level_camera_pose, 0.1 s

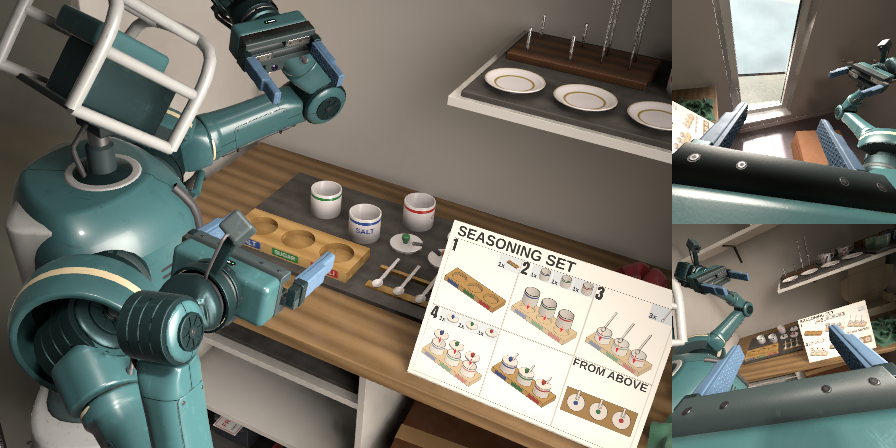R -45 519 752, 45 15 88, 88 11 -46, 110. L -24 460 1051, 53 35 -78, -84 5 -55, 90. Base. Camera 1089, 2 55 84, 100 -4 0
R489630438545515588588511454110 L494615513553535422416505445090 B500500500

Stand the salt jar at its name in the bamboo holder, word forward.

L496623522558538428421505439087
